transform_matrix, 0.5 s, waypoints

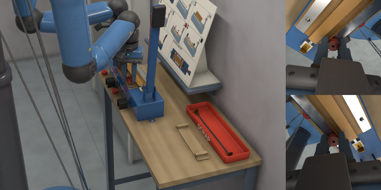R 366 -11 99, 0 0 -100, 82 -58 0, 23. L 388 116 99, 0 0 -100, -91 -42 0, 23. Base. Camera -326 -1362 974, 41 74 -53, 88 -48 0
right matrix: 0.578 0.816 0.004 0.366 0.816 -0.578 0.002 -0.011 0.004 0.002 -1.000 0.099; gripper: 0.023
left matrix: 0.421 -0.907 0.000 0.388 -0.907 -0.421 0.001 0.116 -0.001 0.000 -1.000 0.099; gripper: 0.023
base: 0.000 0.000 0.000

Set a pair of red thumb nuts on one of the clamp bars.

right matrix: 0.991 -0.134 0.003 0.365 -0.134 -0.991 -0.001 -0.012 0.003 0.001 -1.000 0.097; gripper: 0.013
left matrix: -0.607 -0.795 0.001 0.388 -0.795 0.607 0.000 0.116 -0.001 -0.001 -1.000 0.099; gripper: 0.013
